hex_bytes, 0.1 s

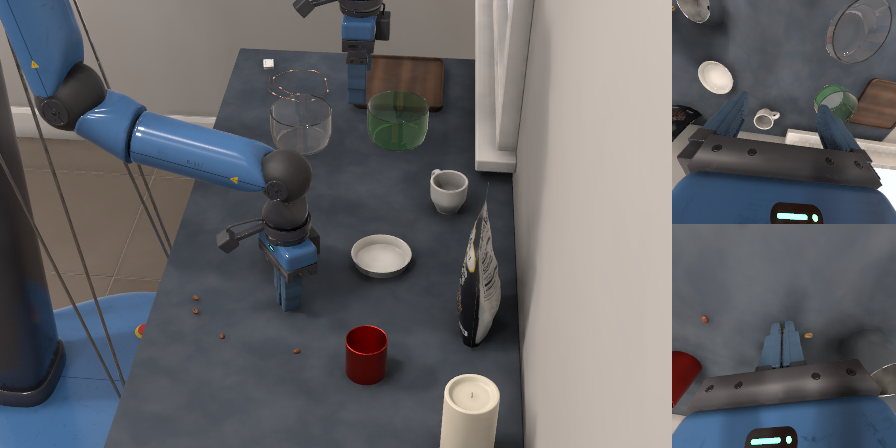R -71 1110 1252, 0 100 0, -48 0 88, 6. L 36 905 1543, 0 100 0, 10 0 100, 94. Camera 1882, 0 61 79, 100 0 0

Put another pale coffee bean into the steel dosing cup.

8027FF800800800801F388007FE800800800801000
